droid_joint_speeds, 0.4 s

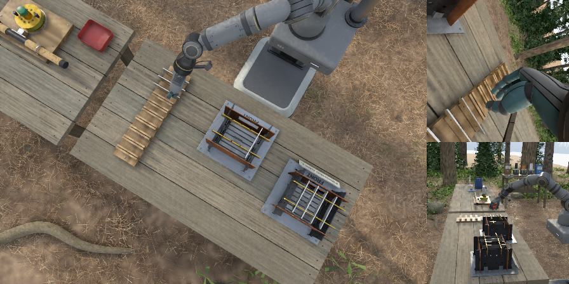R joints 10 45 -35 79 66 36 -89, 571 -298 923, 4 -30 -95, 99 13 0, 15, tips 13 26 105, 17 53 105, 3 53 105. Torso joints 526. Base. Camera 791 -4 1919, -12 -7 -99, -51 86 0

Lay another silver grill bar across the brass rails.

[0.22, 0.38, 0.12, -0.23, 0.18, -0.17, -0.04, 0.81, 0.000, 0.000, 0.000, 0.000, 0.000, 0.000, 0.000, 0.000, 0.000, 0.000, 0.000, 0.000, 0.000]
